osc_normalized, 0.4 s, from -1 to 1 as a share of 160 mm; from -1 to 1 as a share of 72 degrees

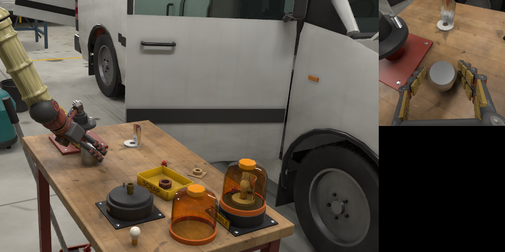R 523 91 35, 53 46 -71, 66 -75 0, 78. Camera 378 -1473 723, 28 89 -35, 96 -27 7

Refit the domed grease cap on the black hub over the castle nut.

[0.000, -0.001, -0.002, -0.001, 0.001, 0.000, 0.48]
